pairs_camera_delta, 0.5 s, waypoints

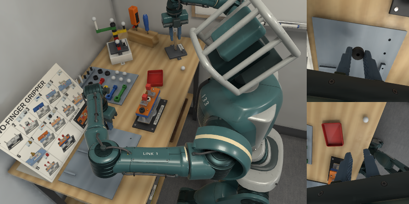R 103 -305 1154, 10 65 75, 98 -19 4, 24. L -197 102 1056, 10 66 74, 90 26 -35, 24. Base. Camera 931, -10 -65 -75

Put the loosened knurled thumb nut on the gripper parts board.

R: position x=+0 y=+0 z=+0 | L: position x=+6 y=+37 z=+42 rotation rx=+0.1 ry=-0.2 rz=+0.1 grip=-4 | base forward=+0 left=+0 turn_left=+0.0
